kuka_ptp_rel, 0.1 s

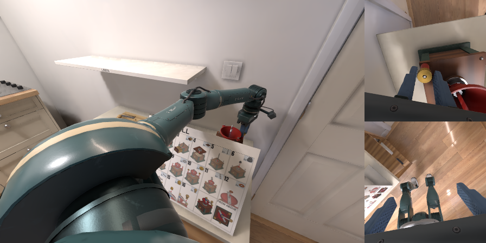R joints 136 36 -105 99 -51 98 -119, 391 -143 418, 0 0 -100, 0 -100 0, 110. L joints 84 33 -85 44 -94 87 -70, 616 344 135, 0 -1 -100, -99 -16 0, 29. Torso joints 410. Base. Head 57 34. Camera 77 75 557, 45 69 -56, 84 -54 0

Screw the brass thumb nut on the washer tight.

L: PTP_REL {A1 -0.13, A2 -0.06, A3 0.28, A4 -0.24, A5 0.02, A6 0.13, A7 12.53}
